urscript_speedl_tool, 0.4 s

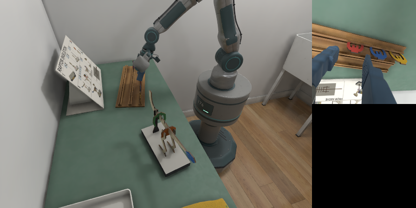R -94 563 860, -30 94 -15, 4 -14 -99, 58. Camera 649, 0 66 75, 100 0 0

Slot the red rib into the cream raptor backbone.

speedl(in_tool([0.009, -0.004, 0.029, 0.00, 0.00, 0.00]), a=5)
rq_move(91)
